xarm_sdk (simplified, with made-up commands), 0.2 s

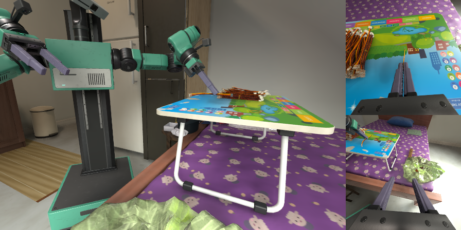R 458 -19 850, 50 65 -57, 79 -61 0, 50. L 457 466 782, 46 46 -76, 71 -70 0, 2. Camera 962 119 835, -91 33 -23, 34 94 0
right.set_servo_cartesian([458.3, -18.9, 850.3, 179.9, -55.0, 52.2])
right.set_gripper_position(531)
left.set_servo_cartesian([456.6, 466.3, 782.4, 179.7, -40.1, 45.4])
left.set_gripper_position(20)

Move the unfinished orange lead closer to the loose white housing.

right.set_servo_cartesian([458.6, -18.9, 850.1, 180.0, -55.0, 52.2])
left.set_servo_cartesian([457.2, 438.5, 782.2, 179.8, -40.0, 54.4])
left.set_gripper_position(0)
